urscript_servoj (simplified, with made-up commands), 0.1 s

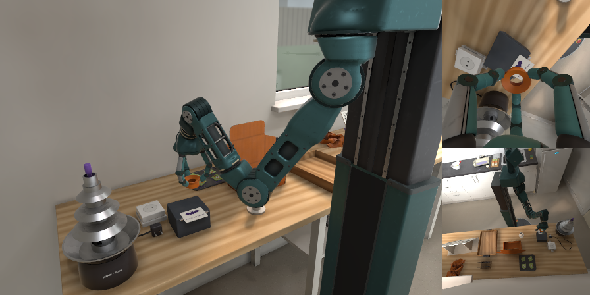R joints 46 25 123 -24 -112 -161, 329 -318 975, -1 0 -100, -14 99 0, 48, tips 0 -32 152, 28 16 152, -29 17 152. Torso joints 665. Base. Camera 548 474 1387, -35 -86 -36, -92 39 -3
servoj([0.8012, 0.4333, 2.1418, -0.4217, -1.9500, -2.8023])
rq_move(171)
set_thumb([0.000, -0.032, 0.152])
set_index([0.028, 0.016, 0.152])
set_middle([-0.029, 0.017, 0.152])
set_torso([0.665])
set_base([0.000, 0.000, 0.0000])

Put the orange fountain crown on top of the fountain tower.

servoj([0.7612, 0.5734, 2.0184, -0.4035, -1.9595, -2.8122])
rq_move(196)
set_thumb([0.000, -0.019, 0.148])
set_index([0.011, 0.007, 0.145])
set_middle([-0.012, 0.007, 0.146])
set_base([0.000, 0.000, -0.0003])
